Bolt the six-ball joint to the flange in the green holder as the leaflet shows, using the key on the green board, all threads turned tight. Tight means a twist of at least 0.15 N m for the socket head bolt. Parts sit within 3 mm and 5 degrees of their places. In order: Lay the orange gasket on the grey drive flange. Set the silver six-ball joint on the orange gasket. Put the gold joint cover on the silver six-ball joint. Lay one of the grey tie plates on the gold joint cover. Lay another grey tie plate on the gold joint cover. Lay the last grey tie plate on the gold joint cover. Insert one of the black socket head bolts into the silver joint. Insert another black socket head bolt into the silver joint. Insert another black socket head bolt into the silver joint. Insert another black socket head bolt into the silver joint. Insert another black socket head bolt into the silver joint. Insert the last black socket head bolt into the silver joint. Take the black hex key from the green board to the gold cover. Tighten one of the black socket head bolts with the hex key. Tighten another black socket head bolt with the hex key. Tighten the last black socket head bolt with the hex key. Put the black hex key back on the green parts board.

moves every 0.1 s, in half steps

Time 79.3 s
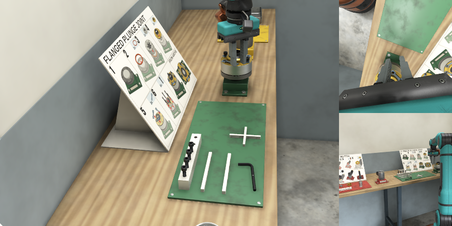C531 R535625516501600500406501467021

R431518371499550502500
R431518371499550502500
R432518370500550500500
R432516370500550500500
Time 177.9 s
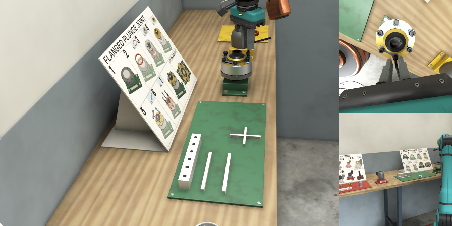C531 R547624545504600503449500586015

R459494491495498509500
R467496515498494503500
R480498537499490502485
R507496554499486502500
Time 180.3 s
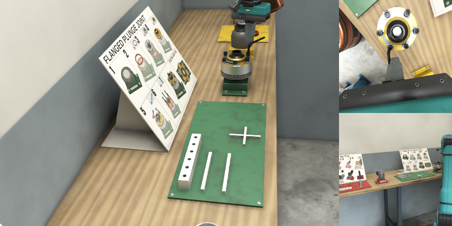C531 R552623553500600500415500553000

R533496426500484500500
R499498420500484500500
R470498426500484500500
R442498449500484500500
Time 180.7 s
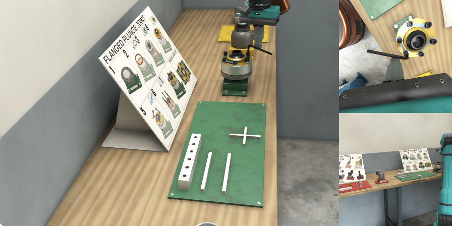C531 R554623541500600500411500545000

R426498476500484500500
R423498512500484500500
R436498541500484500500
R462496563500484500500
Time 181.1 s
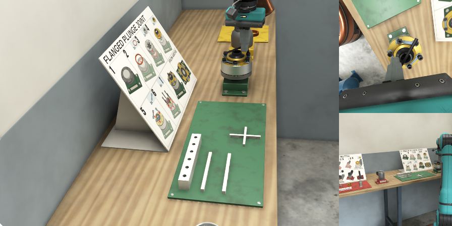C531 R544623540500600500408500538000

R489496575499484502500
R525496571499484502500
R554496558499484502500
R574496528502484501500
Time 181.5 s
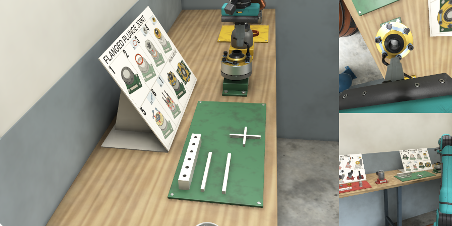C531 R544623552500600499404500528000

R581496498502482501500
R573496465503482499500
R553496439501484498500
R522496425501484498500
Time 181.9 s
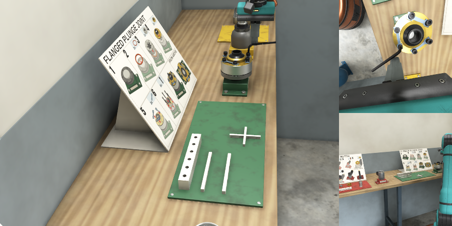C531 R555623550500600500402500519000

R492498420500484500500
R459498433500484500500
R436498454500484500500
R424498487500484500500
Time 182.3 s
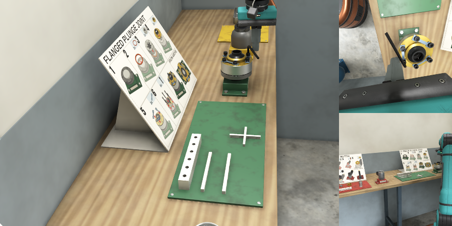C531 R553623540500600500401500512000

R426498518500484500500
R445498548499484502500
R467496569499484502500
R501496575499484502500
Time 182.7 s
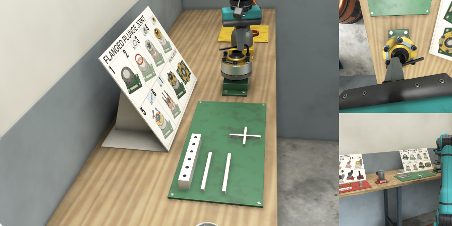C531 R541623544500600500400500502000

R532496571500484500500
R562496549500484500500
R578496522502484501500
R579496485502484501500
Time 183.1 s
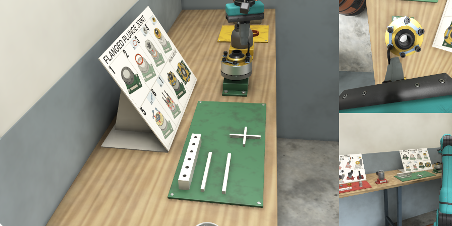C531 R548623554500600500400500493000

R569496455502482501500
R543498433500482500500
R515498420500484500500
R480496425500484500500
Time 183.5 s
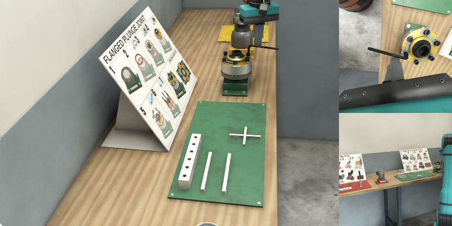C531 R556623546499600500401499483000

R451496438501484498500
R430496465500484500500
R423498496500484500500
R431498529500484500500
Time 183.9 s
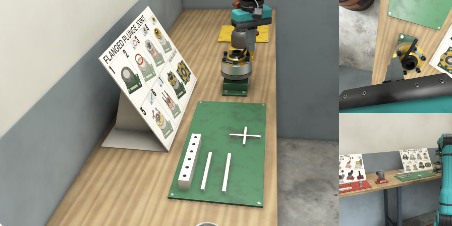C531 R548623538500600500403500476000

R446498554500484500500
R472498562
R493498561
R512496549
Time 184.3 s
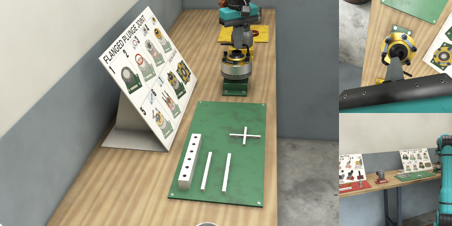C531 R540623546500600500405500468000

R523496540
R527496533
R527496525
R521498520
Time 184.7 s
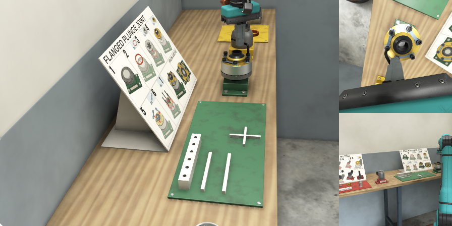C531 R542623552500600499405499468000

R517498515503500499500
hold
R511498509
hold
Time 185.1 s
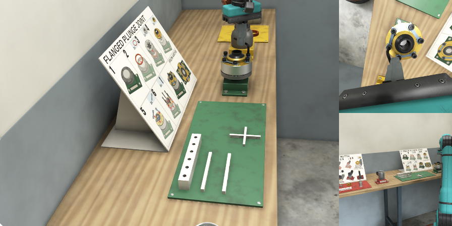C531 R543623552499600498405499468000

hold
R499490502
R491484492
R498474485
R513468475
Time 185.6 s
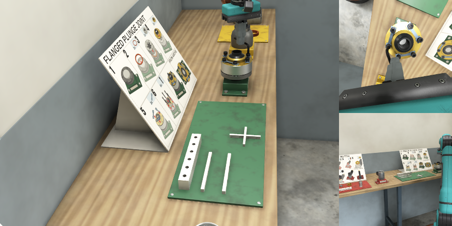C531 R543622553499600499405499468000

R530478467
R537494466503498499518
R532522475
R518536485500500500500
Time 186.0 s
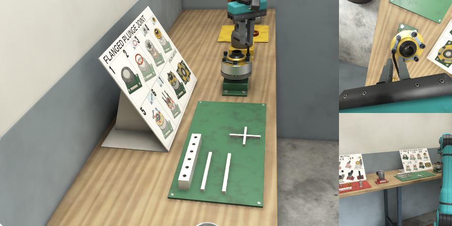C531 R547620548500600501406500467018

R509534494
hold
hold
hold
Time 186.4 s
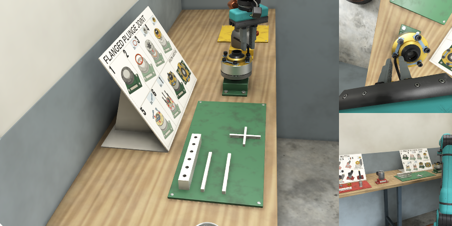C531 R548625547500600500405500467018

R502496497
hold
hold
hold
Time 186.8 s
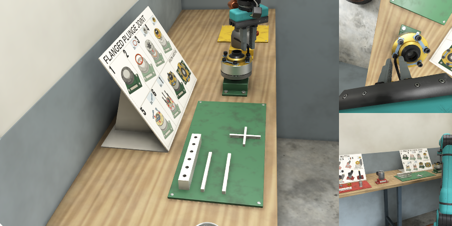C531 R548625547500600500405500468018

hold
R501496498500502500500
R501496498500506500482
hold
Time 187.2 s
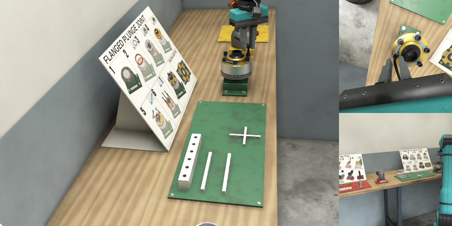C531 R548625547500600500405500468018

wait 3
R501498498
hold
hold
R501486498
R499474497500504500500
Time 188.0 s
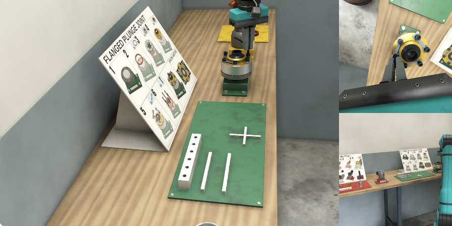C531 R548625547500600500405500470005

R488464500502516501500
R474452505503534502500
R450446509508560502500
R429448513511582505500
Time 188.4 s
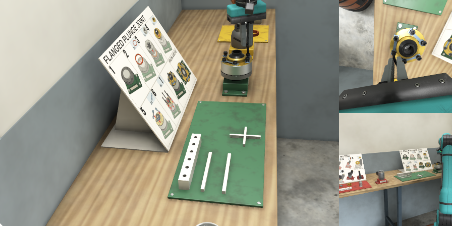C531 R546620548502600501401503488000

R415458514511592505500
R421482515510590503500
R449488511507568504500
hold
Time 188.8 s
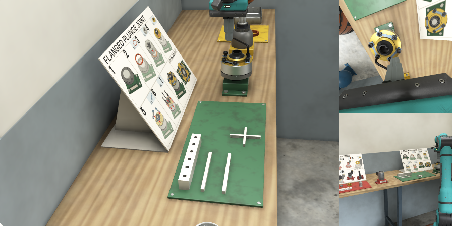C531 R533617550502600505405500533000

R493496500502516501500
R498496499
hold
hold
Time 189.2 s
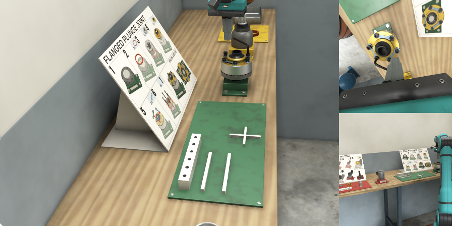C531 R532617550502600506407500536000

hold
R509492496500496500518
R515488495500490500500
R523488493499478502500
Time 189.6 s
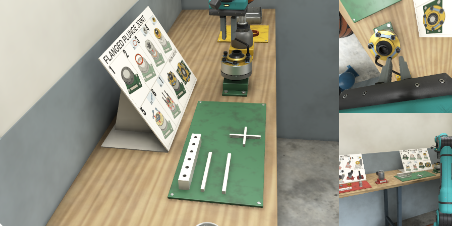C531 R533616550502600506406500535018

R527492493497468501500
R531498491497460501500
R533502492497456501500
R534504490497454501500
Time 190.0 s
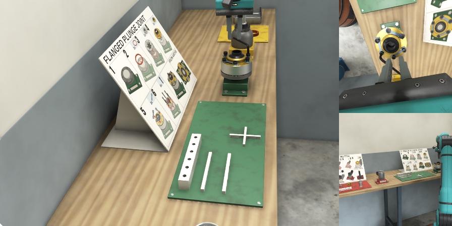C531 R538616549501600504401500513018

R534502490497452501500
R534504490496452500500
R534504490496454500500
R534506490496454500500
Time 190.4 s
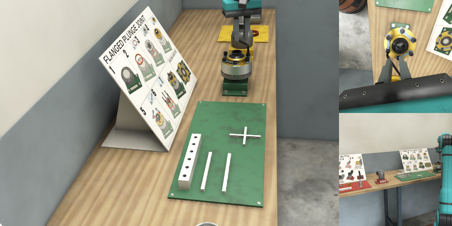C531 R543617548500600502401500490018

R533506492496456500500
R529512492497462501500
R522516495498470499500
R515530495
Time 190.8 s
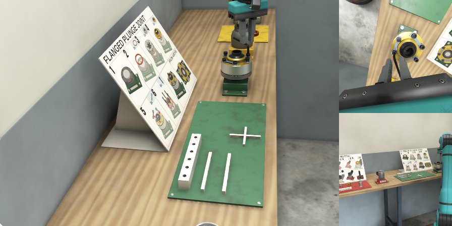C531 R547620547500600500406500467018

R508540495500490500500
R504534498
hold
R502504497500500500500
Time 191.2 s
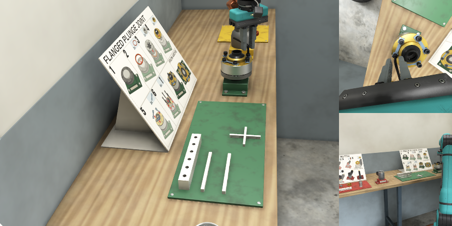C531 R548625547500600500407500464018

R502498497
hold
hold
R501496498500500500482
hold
